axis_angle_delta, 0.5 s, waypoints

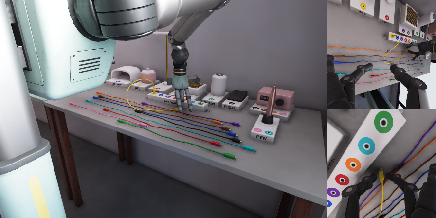R 565 -87 811, -1 -2 -100, -71 -70 3, 19, tips 0 -20 145, 23 103 129, 0 17 147, -23 100 131. L 481 277 986, 32 -46 -83, 0 -88 48, 40, tips 0 30 145, 23 -102 129, 0 -28 146, -23 -103 129. Base. Camera -255 -529 1180, 77 50 -39, 54 -84 -1

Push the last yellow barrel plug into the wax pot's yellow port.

right position: 0.0 0.0 -1.5; rotation: 0.21 -0.89 -0.40 0.1; gripper: 1.7; thumb: 0.0 0.1 0.0; index: 0.0 0.0 0.1; middle: 0.0 0.0 0.0; ring: 0.0 0.3 -0.3
left position: 0.0 0.0 0.0; rotation: -0.46 -0.29 0.84 0.1; gripper: 4.0; thumb: 0.0 0.0 0.0; index: 0.0 0.0 0.0; middle: 0.0 0.1 0.0; ring: 0.0 0.0 0.0
base: 0.0 0.0 0.0
